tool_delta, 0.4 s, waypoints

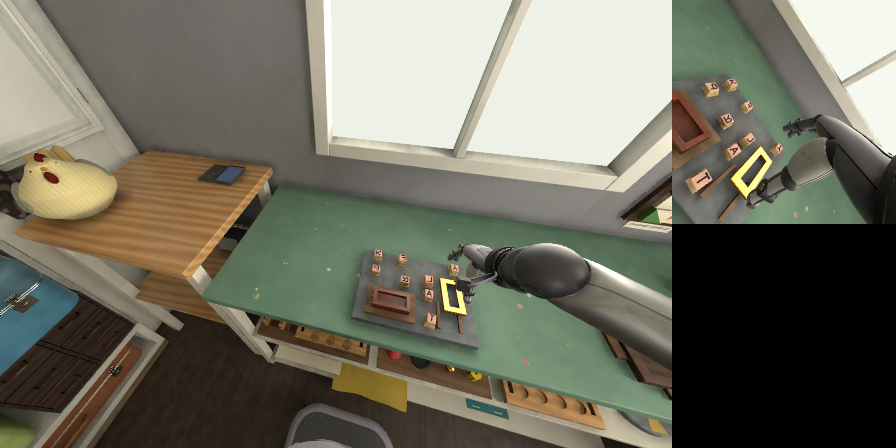R 264 421 252, 0 100 0, 10 0 99, 81, tips 13 -11 103, 20 89 104, 5 90 105, -8 34 56. Base. Camera 587, 0 72 70, 100 0 0

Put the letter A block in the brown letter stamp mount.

R500500511t500500500m500500500r500500500
